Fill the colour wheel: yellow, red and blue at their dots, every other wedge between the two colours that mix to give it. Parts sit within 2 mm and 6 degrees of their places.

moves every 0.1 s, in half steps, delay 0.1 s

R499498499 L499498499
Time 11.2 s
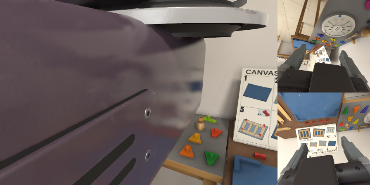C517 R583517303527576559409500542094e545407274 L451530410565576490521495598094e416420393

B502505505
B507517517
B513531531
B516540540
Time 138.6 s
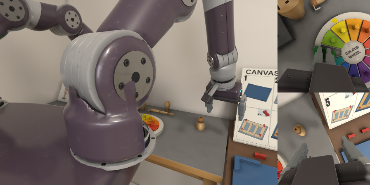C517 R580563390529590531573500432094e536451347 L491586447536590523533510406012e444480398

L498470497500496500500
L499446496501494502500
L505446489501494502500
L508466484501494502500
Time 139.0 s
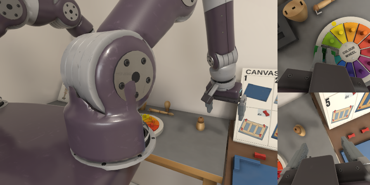C517 R580563391529590531573500432094e536451347 L492579447535590525536511407012e444475397

L508506487
L502540493502496499500
L500536497502496499500
hold
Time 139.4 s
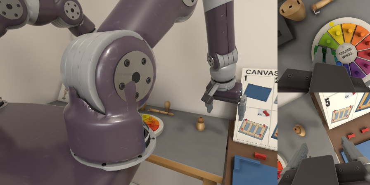C517 R580563391529590531573500432094e536451347 L493582445534590526539512409012e447474395

hold
hold
L498510497
L498522497501498502500
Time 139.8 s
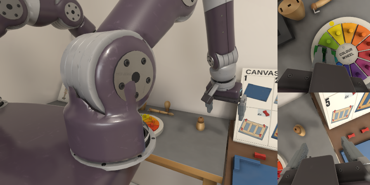C517 R580563390529590531573500432094e536451347 L493583444534590527540512409012e447475395

L501518494500498500500
L503506490498500497500
L502502493494500495500
L497504500488500494500
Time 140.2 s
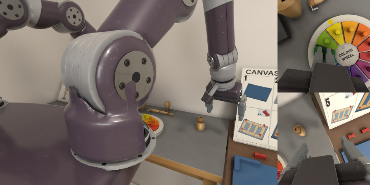C517 R580563391529590531573500432094e536451347 L494586443534590526540511409012e448478395

L497506500487500492500
L497504500490500493500
L497500500
hold
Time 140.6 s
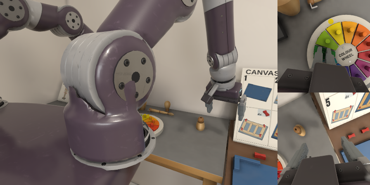C517 R580563391529590531573500432094e536451347 L494587444538591518541501409012e445481397

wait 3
L497498500
hold
hold
L498500501
hold
L497498500500500500511
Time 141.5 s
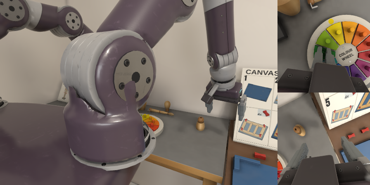C517 R580563390529590531573500432094e536451347 L494587444538590518541501409012e445481397

hold
hold
hold
L498494497
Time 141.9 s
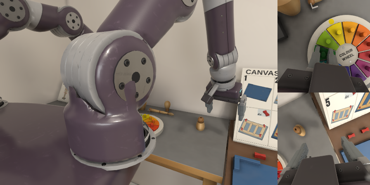C517 R580563391529590531573500432094e536451347 L494587444538591518541501409023e445481398

L495472496
L489446495
L480430493499500498500
L473432487e479438488
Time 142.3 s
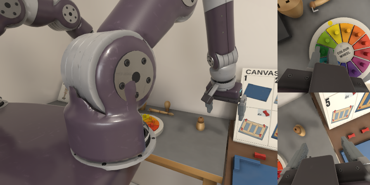C517 R580563391529590531573500432094e536451347 L493580443539590519541501409023e444476396

L478458491
hold
hold
hold
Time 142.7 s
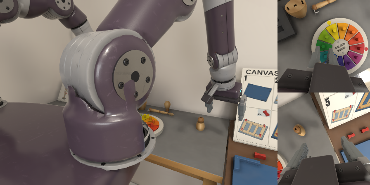C517 R580563390529590531573500432094e536451347 L490573442539590518541501409023e441468394

L477474489500500500540
L453452480500500500540
L442452475500500500540
L446464477499500498531
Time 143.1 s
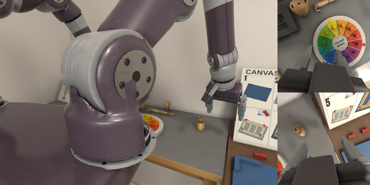C517 R580563391529590531573500432094e536451347 L484566440539590518541501409063e437463391

L468482486
L486496495
hold
hold
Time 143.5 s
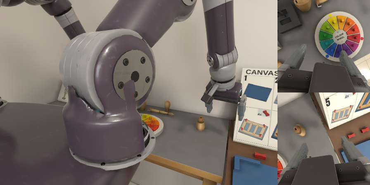C517 R580563391529590531573500432094e536451347 L478563438540590518541500409094e432458388

hold
hold
hold
hold
R497500500
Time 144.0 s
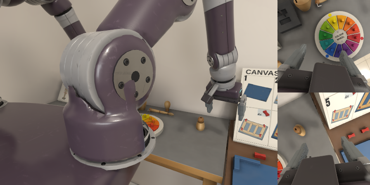C517 R580563390529590531573500432094e536451347 L478563437540590518541500409094e432458388

hold
hold
hold
hold
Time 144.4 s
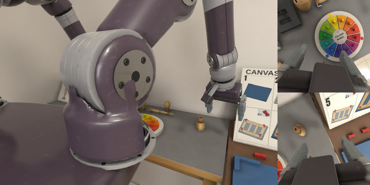C517 R580563391529590531573500432094e536451348 L478563437540590518541500409094e432458388

hold
hold
hold
hold
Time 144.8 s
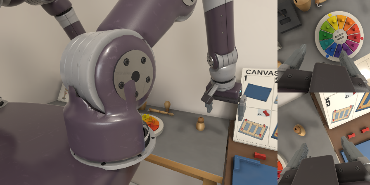C517 R580563391529590531573500432094e536451348 L478563437540590518541500409094e432458388

hold
hold
hold
hold
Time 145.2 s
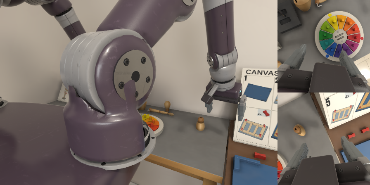C517 R580563391529590531573500432094e536451348 L478563437540590518541500409094e432458388

done
